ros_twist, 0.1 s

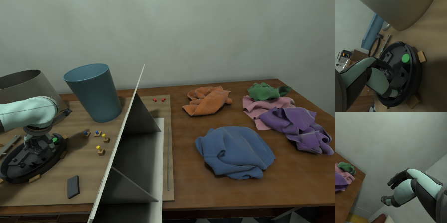R 474 -548 1169, 50 0 -87, 87 -1 50, 30, tips 13 18 104, 18 61 105, 3 61 105. L 382 562 845, -19 -6 -98, 23 -97 1, 42, tips 13 -12 104, 18 -66 105, 3 -66 106. Base. Camera 237 26 1236, 72 24 -65, 25 -96 -8

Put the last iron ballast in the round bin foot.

right_twist: {linear: {x: 0.000, y: -0.004, z: -0.001}, angular: {x: 0.00, y: 0.00, z: 0.00}}
right_gripper: {position: 0.030}
right_thumb: {thumb_x: 0.000, thumb_y: 0.000, thumb_z: 0.000}
right_index: {index_x: 0.000, index_y: 0.000, index_z: 0.000}
right_middle: {middle_x: 0.000, middle_y: 0.000, middle_z: 0.000}
left_twist: {linear: {x: -0.003, y: -0.002, z: 0.065}, angular: {x: 0.00, y: 0.00, z: 0.00}}
left_gripper: {position: 0.049}
left_thumb: {thumb_x: 0.000, thumb_y: 0.010, thumb_z: 0.001}
left_index: {index_x: 0.000, index_y: 0.000, index_z: 0.000}
left_middle: {middle_x: 0.000, middle_y: 0.000, middle_z: 0.000}
cmd_vel: {linear: {x: 0.000, y: 0.000}, angular: {z: 0.00}}
